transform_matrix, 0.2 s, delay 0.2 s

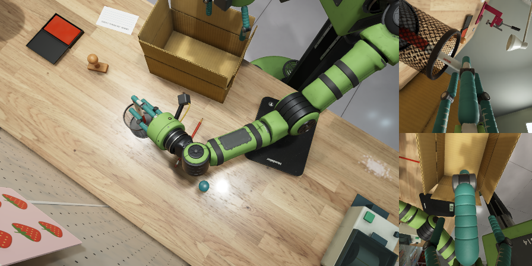R 410 52 280, 0 0 -100, 0 -100 0, 102. L 691 130 136, 42 -87 -27, 79 21 58, 33. Camera 633 440 897, -9 -23 -97, -95 32 1
right matrix: 1.000 0.000 0.001 0.410 0.000 -1.000 0.002 0.052 0.001 -0.002 -1.000 0.280; gripper: 0.102
left matrix: 0.447 0.790 0.419 0.691 0.451 0.205 -0.868 0.130 -0.772 0.577 -0.265 0.136; gripper: 0.033

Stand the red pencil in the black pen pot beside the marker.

left matrix: 0.462 0.808 0.366 0.671 0.549 0.064 -0.833 0.171 -0.697 0.586 -0.414 0.145
